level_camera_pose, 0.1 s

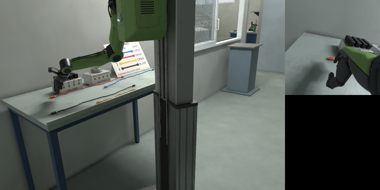R -555 432 1366, -27 95 -12, -44 -1 90, 23, tips 16 21 106, 17 73 108, 6 44 75, -10 40 66. Base. Camera 1343, -1 32 95, 100 4 0
R361608592473595488456499590023t500500500i500500500m500500500r500500500 B500500500

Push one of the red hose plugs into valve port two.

R353610602470595492469499595023r500499499
